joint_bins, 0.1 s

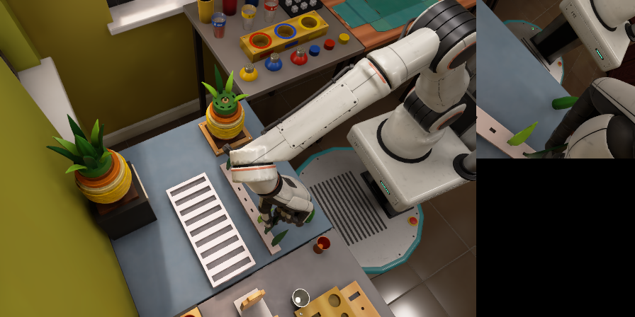R joints -4 25 95 -17 98 140, 561 88 96, 25 28 -93, -96 -4 -28, 0, tips 21 53 176, 23 74 179, 9 63 93, -14 58 83, -30 58 75. Torso joints 461. Base. Camera 793 313 982, -22 -43 -88, -92 39 4

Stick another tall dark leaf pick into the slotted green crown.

128 130 123 120 135 119 0 128 128 128 128 128 128 128 128 128 128 128 128 128 128 128 128 128 128 128
